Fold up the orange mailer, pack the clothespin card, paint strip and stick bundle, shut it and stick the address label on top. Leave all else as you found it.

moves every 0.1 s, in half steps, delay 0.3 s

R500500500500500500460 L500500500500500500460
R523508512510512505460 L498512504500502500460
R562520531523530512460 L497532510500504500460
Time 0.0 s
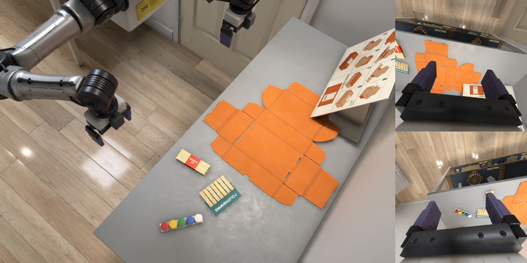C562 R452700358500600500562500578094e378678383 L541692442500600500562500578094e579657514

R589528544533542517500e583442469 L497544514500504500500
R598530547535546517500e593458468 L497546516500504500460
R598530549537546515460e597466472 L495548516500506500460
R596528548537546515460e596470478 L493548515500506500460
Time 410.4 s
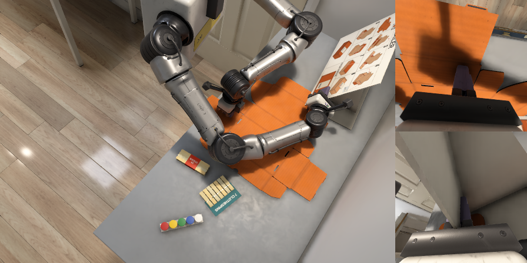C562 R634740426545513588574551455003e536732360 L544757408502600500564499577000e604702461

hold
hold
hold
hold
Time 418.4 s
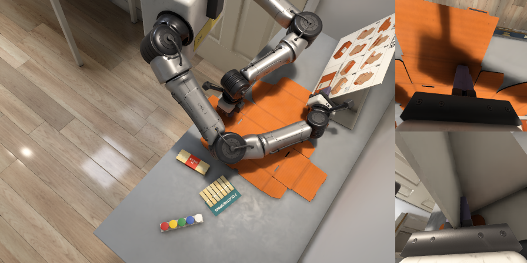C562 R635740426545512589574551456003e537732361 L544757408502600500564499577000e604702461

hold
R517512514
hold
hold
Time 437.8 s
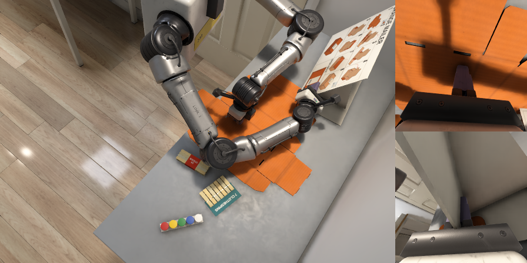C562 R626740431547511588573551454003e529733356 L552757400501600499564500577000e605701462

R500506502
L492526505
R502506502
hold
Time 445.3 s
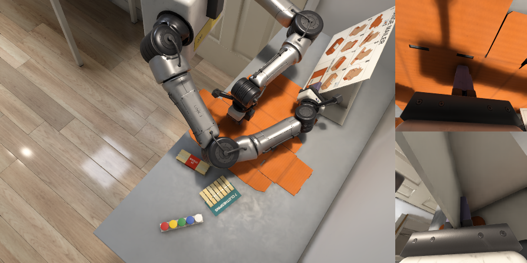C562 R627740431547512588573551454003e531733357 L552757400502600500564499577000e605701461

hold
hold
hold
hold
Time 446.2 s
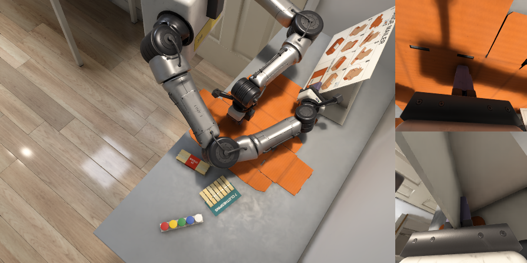C562 R627740431547512588573551454003e531733357 L552757400502600500564499577000e605701461

R513506515
hold
hold
hold
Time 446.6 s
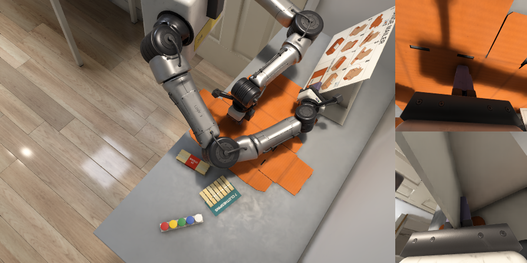C562 R627740431547512588573551454003e531733357 L552757400502600500564499577000e605701461

hold
hold
hold
hold
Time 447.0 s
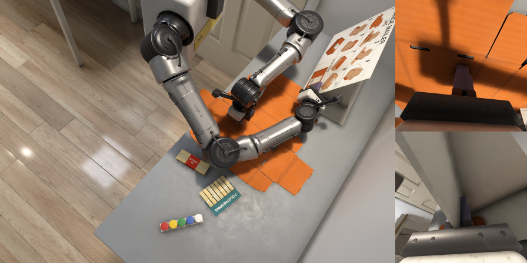C562 R627740431547512588573551454003e531733357 L552757400502600500564499577000e605701461

hold
hold
hold
hold
hold
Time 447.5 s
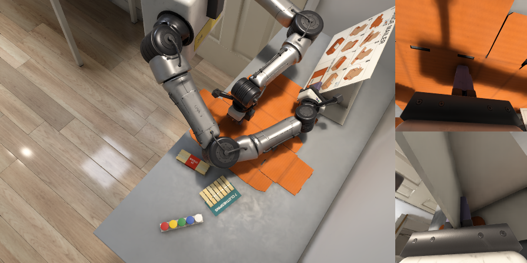C562 R628740431547512588573551454003e531733357 L552757400502600500564499577000e605701461

hold
hold
hold
R511508515
Re515494507
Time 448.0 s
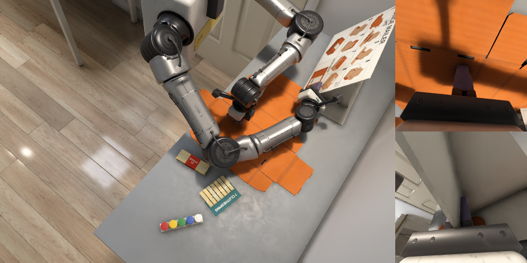C562 R628740431547512588573551454003e531733357 L552757400502600500564499577000e605701461

Re515494507
Re515492507
Re515492507
Re515492507
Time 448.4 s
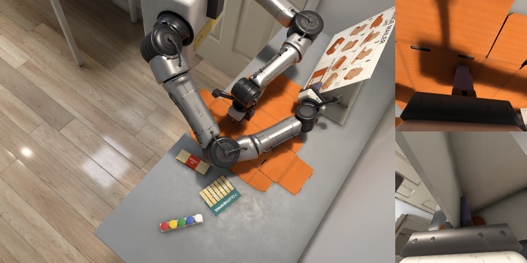C562 R628740431547512588573551454003e531733358 L552757400502600500564499577000e605701461

Re516492505
Re516492505
R511506515e516490505
Re515492507
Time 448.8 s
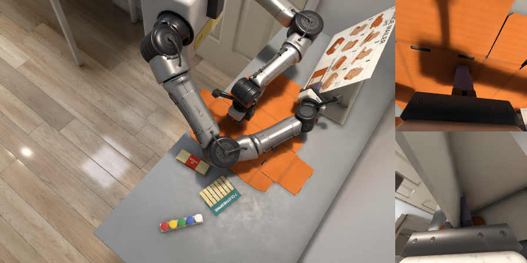C562 R628740431547512588573551454003e531733358 L552757400502600500564499577000e605701461

Re515492507
Re516490505
Re516490505
Re516490505
hold
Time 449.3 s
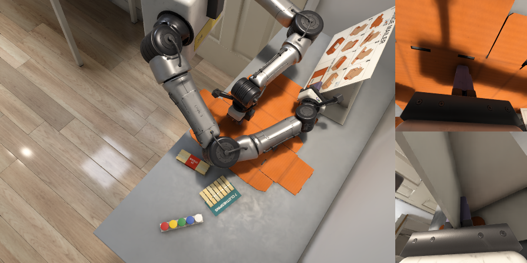C562 R628740431547512588573551454003e531733358 L552757400502600500564499577000e605701461

hold
hold
hold
hold
hold
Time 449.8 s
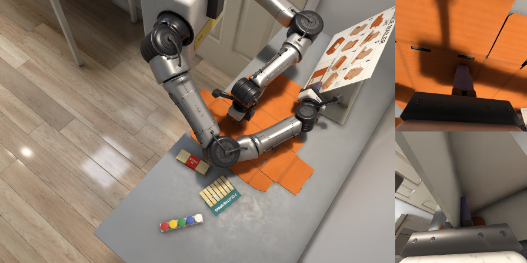C562 R628740432547512588573551454003e532733358 L552757400502600500564499577000e605701461

hold
hold
hold
hold
R511508515
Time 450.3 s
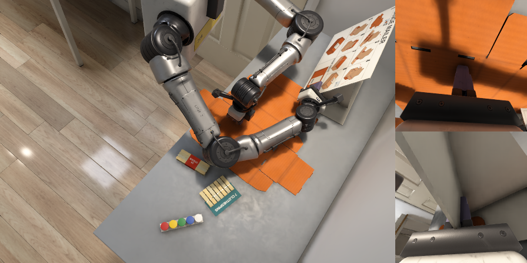C562 R628740432547512588573551454003e532733358 L552757400502600500564499577000e605701461

hold
hold
hold
hold
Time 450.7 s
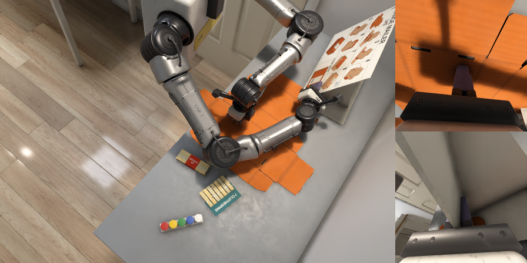C562 R628740432547512588573551454003e532733358 L552757400502600500564499577000e605701461

hold
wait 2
R511506513
hold
hold
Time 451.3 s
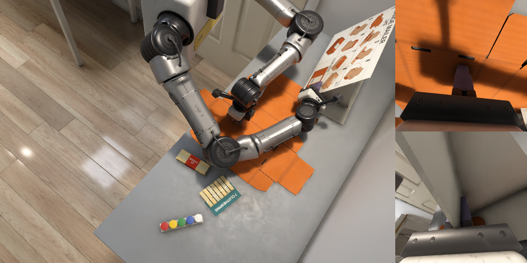C562 R628740432547512588573551454003e532733358 L552757400502600500564499577000e605701461

hold
hold
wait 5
R511508515
hold
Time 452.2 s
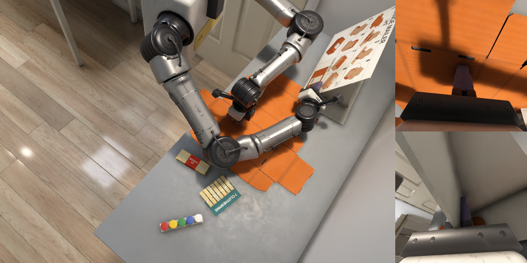C562 R628740432547512588573551454003e532733358 L552757400502600500564499577000e605701461

hold
hold
R513506515
L482532504
hold
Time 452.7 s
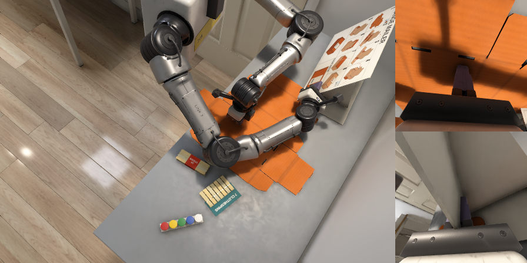C562 R628740432547512588573551454003e532733358 L552757400502600500564499577000e605701461

R513508515
hold
hold
hold
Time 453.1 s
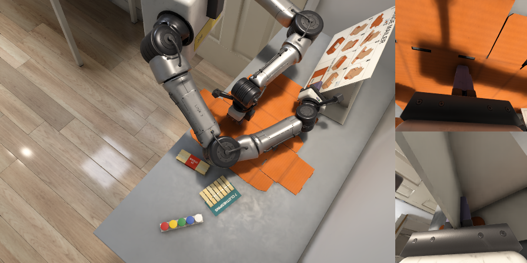C562 R628740432547512588573551454003e532733358 L552757400502600500564499577000e605701461

hold
hold
R513508515
hold
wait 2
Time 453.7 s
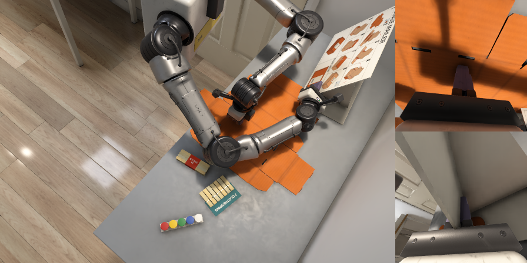C562 R628740432547512588573551454003e532733358 L552757400502600500564499577000e605701461

hold
R513508515 L480532504
hold
hold
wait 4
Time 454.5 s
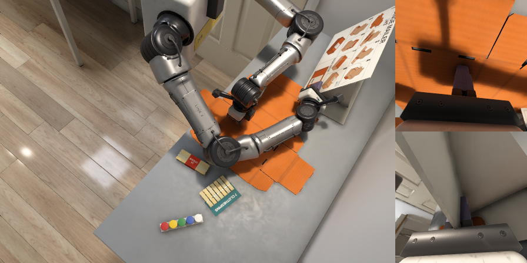C562 R628740432547512588573551454003e532733358 L552757400502600500564498577000e605701461

R513508515
hold
hold
hold
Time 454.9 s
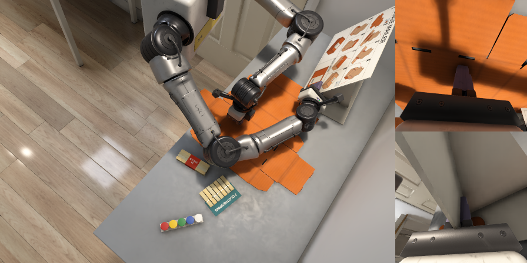C562 R628740432547512588573551454003e532733358 L552757400502600500564498577000e605701461

hold
hold
hold
hold
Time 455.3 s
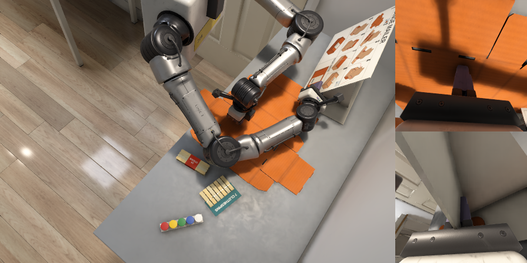C562 R628740432547512588573551454003e532733358 L552757400502600500564498577000e605701461

hold
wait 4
R513508515
hold
hold
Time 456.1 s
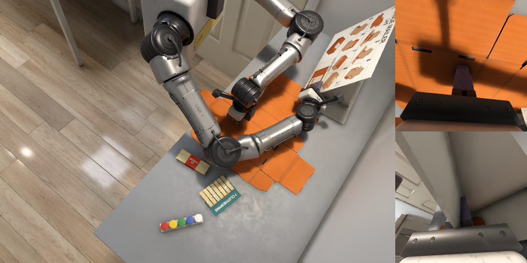C562 R628740432547512588573551454003e532733358 L552757400502600500564498577000e605701461

hold
hold
hold
hold
hold
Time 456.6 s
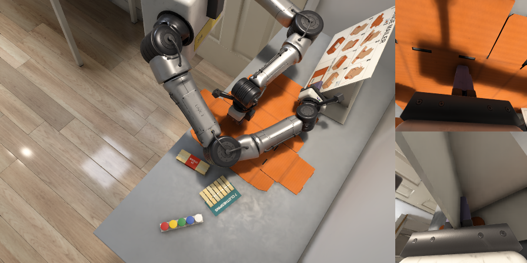C562 R628740432547512588573551454003e532733358 L552757400502600500564498577000e605701461

hold
hold
hold
hold
R513508515
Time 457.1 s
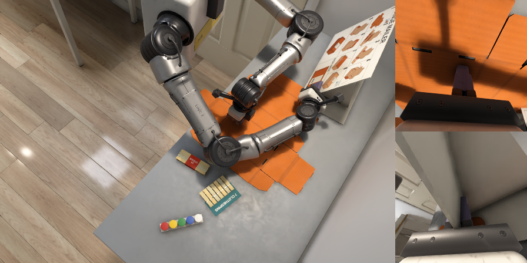C562 R629740432547512588573551454003e532733358 L552757400502600500564498577000e605701461

hold
hold
hold
hold
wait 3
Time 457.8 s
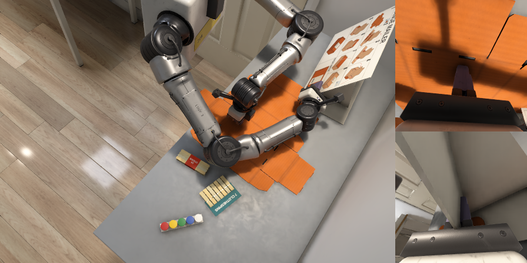C562 R629740432547512588573551454003e532733358 L552757400502600500564498577000e605701461

hold
hold
hold
hold
R513508515
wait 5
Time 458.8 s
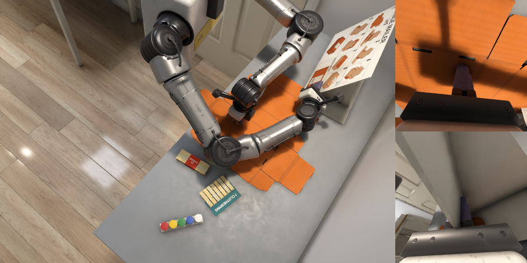C562 R629740432547512588573551454003e532733358 L552757400502600500564498577000e605701461

hold
hold
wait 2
R513508517
hold
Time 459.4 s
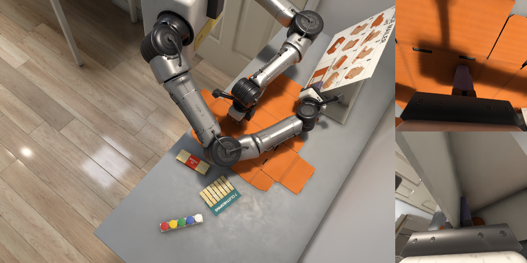C562 R629740432547512588573551454003e533733358 L552757400502600500564498577000e605701461

hold
hold
hold
hold
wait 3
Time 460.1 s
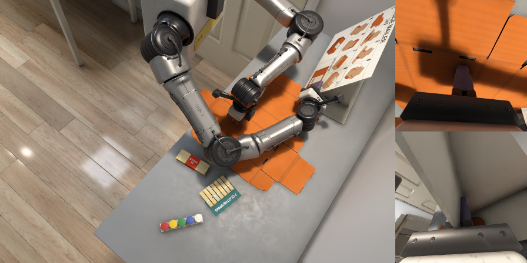C562 R629740432547512588573551454003e533733358 L552757400502600500564498577000e605701461

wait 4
R513506517
hold
hold
R515506517
Re517494510
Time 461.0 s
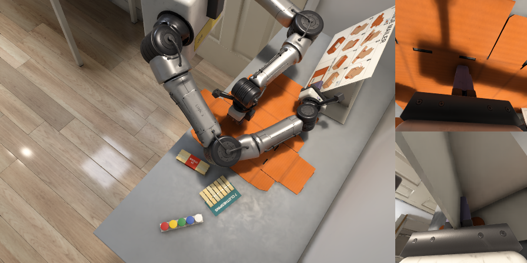C562 R629740432547512588573551454003e533733358 L552757400502600500564498577000e605701461

Re517494510
Re517492510
Re517490510
Re517490508
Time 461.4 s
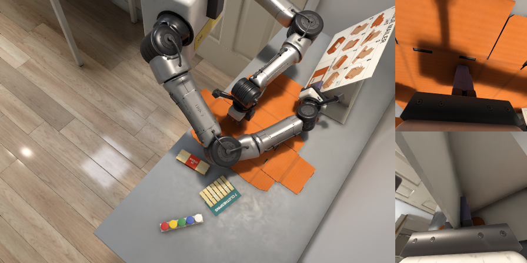C562 R629740432547512588573551454003e533733359 L552757400502600500564498577000e605701461

Re517492508
Re517494510
R515506517e517492510
Re517492510
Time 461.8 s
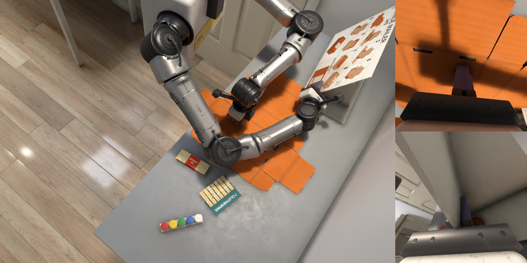C562 R629740433547512588573551454003e533733359 L552757400502600500564498577000e605701461

Re517492508
Re519492510
Re519490510
Re517490510
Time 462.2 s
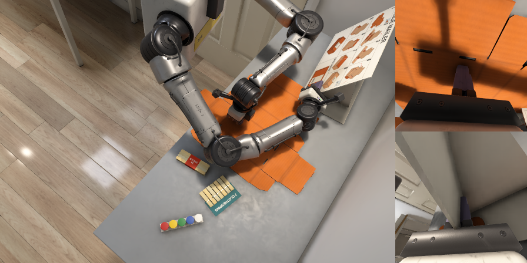C562 R629740433547512588573551454003e533733359 L552757400502600500564498577000e605701461

Re517492508
R515506517e519490508
Re517492510
Re517492510
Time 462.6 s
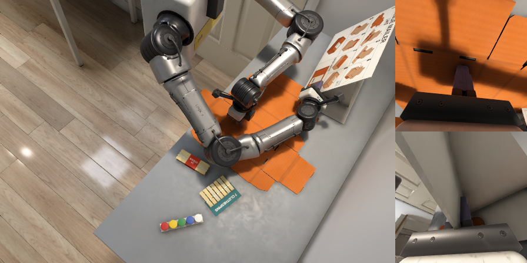C562 R629740433547512588573551454003e533733359 L552757400502600500564498577000e605701461

Re517492510
Re519492510
Re519492510
Re519490508
hold
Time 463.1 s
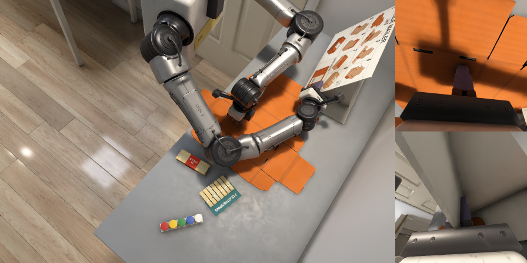C562 R629740433547512588573551454003e533733359 L552757400502600500564498577000e605701461

R515506517
hold
hold
hold
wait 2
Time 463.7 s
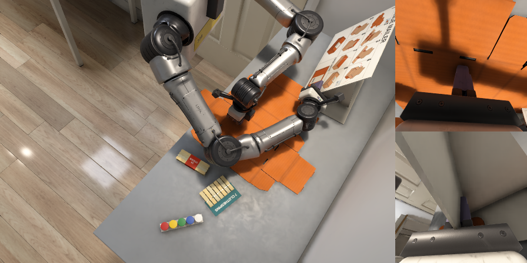C562 R629740433547512588573551454003e533733359 L552757400502600500564498577000e605701461

R515506517
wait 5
R515506517
hold
hold
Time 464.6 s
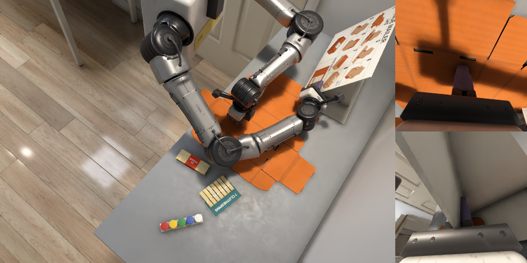C562 R629740433547512588573551454003e533733359 L552757400502600500564498577000e605701461

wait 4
R514506519
hold
L479532506
hold
hold
hold
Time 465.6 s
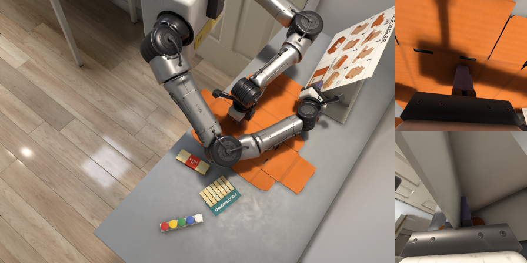C562 R629740433547512588573551454003e533733359 L552757400502600500564498577000e605701461

hold
hold
hold
hold
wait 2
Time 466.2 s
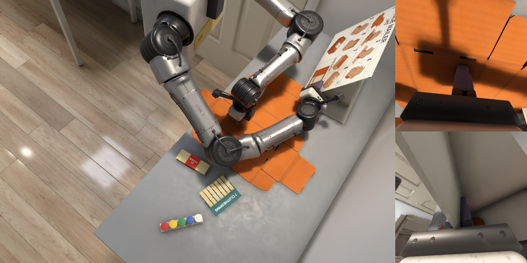C562 R629740433547512588573551454003e533733359 L552757400502600500564499577000e605701461

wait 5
R514506519
Re519492510
Re519492510
Re519492510
Re519490510
Re519492512
Re519490510
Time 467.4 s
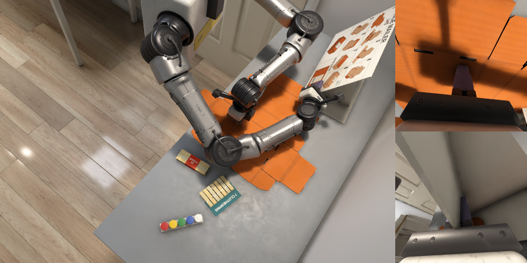C562 R629740433547512587573551454003e533733359 L552757400502600500564499577000e605701461

hold
hold
hold
hold
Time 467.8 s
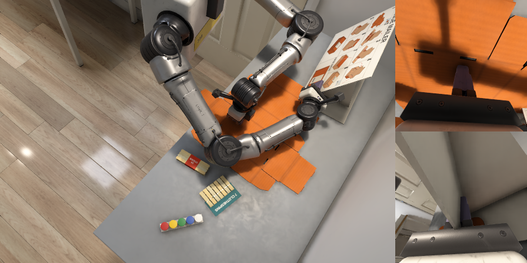C562 R629740433547512587573551454003e533733359 L552757400502600500564499577000e605701461

hold
hold
hold
hold
R516506519
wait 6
R516506519
hold
R518506520 L479534506
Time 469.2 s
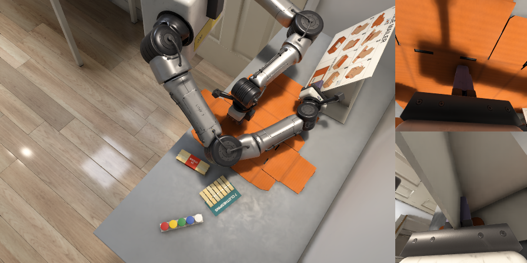C562 R629740433547512587573551454003e533733359 L552757400502600500564498577000e605701461

Re521492512
Re521494514
Re521492512
Re521492512
Re521492512
Re521492512
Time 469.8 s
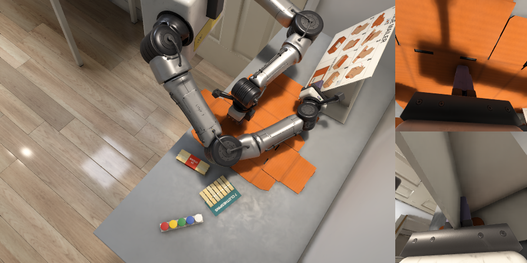C562 R629740433547512587573551454003e533733359 L552757400502600500564498577000e605701461

Re521492512
Re521492512
Re521492512
Re521492512
Re521492512
R518506522e521490512
Re521490512
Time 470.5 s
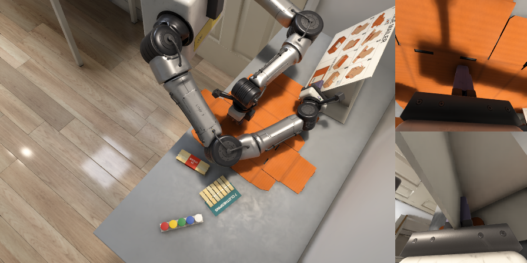C562 R629740433547512587573551454003e533733359 L552757400502600500564498577000e605701461

Re521492512
Re521492512
Re521492512
Re521492512
Re521492512
Re521490512
Re521490512
Re521492512
Re521492512
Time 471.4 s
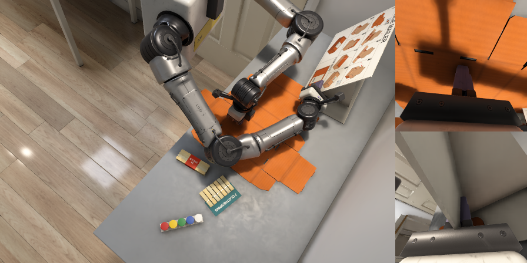C562 R630740433547512587573551454003e534733359 L552757400502600501564498577000e605701461

Re521492512
Re521492512
Re521492512
Re521492512
Re521492512
Re521492512
R518506522e521490512
Re521490512
Re521492512
Re521492512
Re521492512
Re521492512
Re521492512
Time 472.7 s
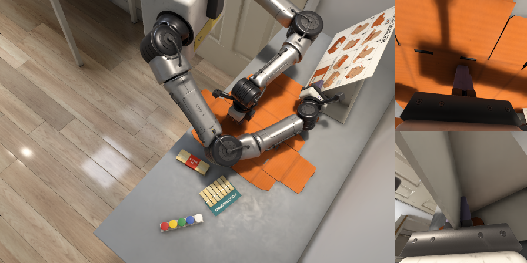C562 R630740433547512588573551454003e534733359 L552757400502600501564498577000e605701461

Re521490512
Re521490512
Re521492512
Re521492512
Re521492512
R518506522e521492512
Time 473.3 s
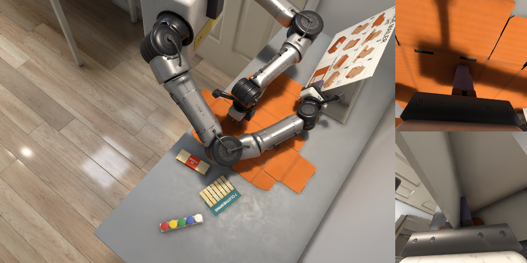C562 R630740433547512588573551454003e534733359 L552757400502600501564498577000e605701461

Re521492512
Re521490512
Re521490512
Re521492512
Re521492512
Re521492512
Re521492512
R518508522e521492512
Re521490512
hold
R518506522
hold
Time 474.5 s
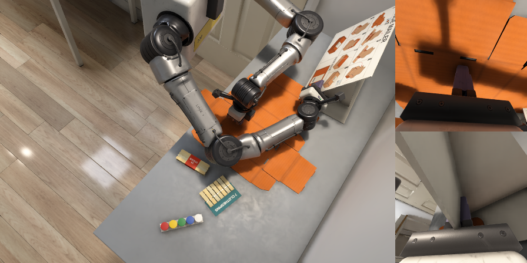C562 R630740433547512588573551454003e534733359 L552757400502600501564498577000e605701461

hold
hold
hold
hold
hold
hold
hold
hold
hold
R518506524
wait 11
R520506522
hold
hold
hold
hold
hold
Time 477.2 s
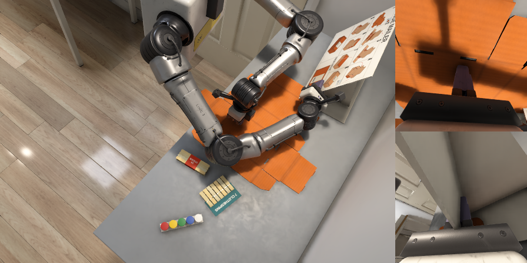C562 R630740434547512588572552454003e534733359 L552757400502600501564498577000e605701461

hold
hold
hold
hold
hold
hold
hold
R520506522
hold
hold
hold
hold
hold
hold
hold
hold
hold
R520506524
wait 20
R520508524
hold
hold
hold
hold
hold
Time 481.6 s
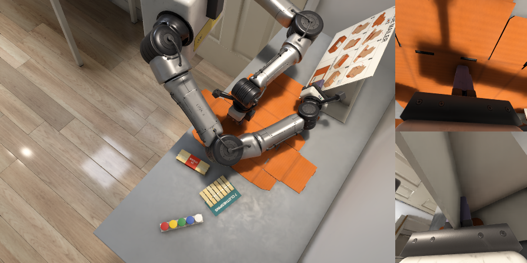C562 R630740434547512588572552454003e534733360 L552757400502600501564498577000e605701461

hold
hold
hold
hold
hold
hold
hold
hold
hold
hold
hold
hold
R520506524
hold
hold
hold
hold
hold
hold
hold
R520508524
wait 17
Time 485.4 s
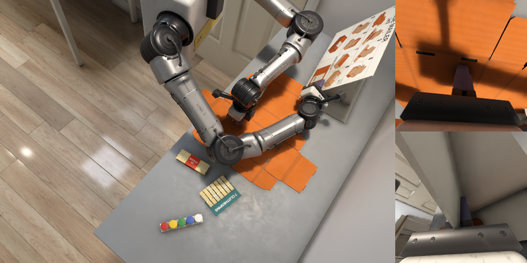C562 R631740434547512588572552454003e535733360 L552757400502600501564498576000e605701461

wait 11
R517506517 L488524505
R515504513 L494516503
R511502509 L498506502
R510502505e508492503 L498494502
Re506490501 L498488500
R502502500 L498484498
